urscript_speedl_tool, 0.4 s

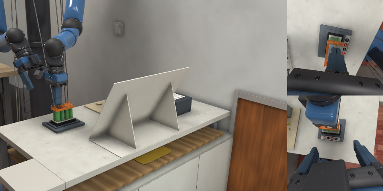R -429 389 1321, 48 84 -25, -46 0 -89, 94. L -342 446 1273, 1 100 1, -71 -1 70, 0. Base. Camera 562, 1 31 95, 100 -4 0

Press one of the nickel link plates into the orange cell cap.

speedl(in_tool([0.000, 0.000, 0.000, 0.00, 0.00, 0.00]), a=5) # right
rq_move(0) # right
speedl(in_tool([0.005, 0.001, 0.021, 0.00, 0.01, 0.00]), a=5) # left
rq_move(254) # left
set_base([0.000, 0.000, 0.000])
